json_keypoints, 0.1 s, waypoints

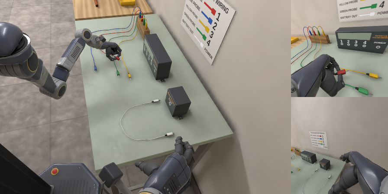R 520 -84 350, -8 69 -72, 89 38 27, 96, tips 15 -12 123, 21 106 124, 4 106 125, -13 107 122, -28 104 102. L 360 619 46, 39 -26 -88, -60 -80 -4, 2, tips 18 -34 106, 19 -58 108, 6 -45 64, -10 -42 57, -22 -41 52. Base. Camera 446 -270 800, 7 63 -78, 100 -3 7
{"right": {"points": [529.0, -166.6, 435.9, 468.5, -105.7, 333.9, 571.3, -61.8, 365.2], "thumb": [14.9, -12.0, 123.1], "index": [21.1, 105.6, 124.2], "middle": [3.9, 106.3, 125.3], "ring": [-12.6, 106.7, 121.6], "little": [-28.1, 104.3, 102.2]}, "left": {"points": [313.0, 650.5, 151.6, 353.4, 610.5, 45.3, 366.9, 628.3, 46.1], "thumb": [18.0, -33.9, 106.0], "index": [18.7, -57.9, 107.8], "middle": [6.4, -44.7, 63.7], "ring": [-9.8, -42.2, 57.1], "little": [-21.7, -41.2, 51.8]}, "base": [0.0, 0.0, 0.000]}

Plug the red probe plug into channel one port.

{"right": {"points": [529.1, -167.1, 435.5, 468.7, -106.1, 333.5, 571.4, -62.3, 365.0]}, "left": {"points": [369.9, 670.4, 152.2, 427.0, 672.3, 46.1, 426.0, 692.2, 47.8], "thumb": [19.0, -39.9, 102.9], "index": [20.5, -49.8, 103.8], "middle": [6.4, -44.7, 62.7], "ring": [-10.6, -43.1, 56.3], "little": [-21.7, -42.2, 50.8]}, "base": [0.4, -0.4, 0.000]}
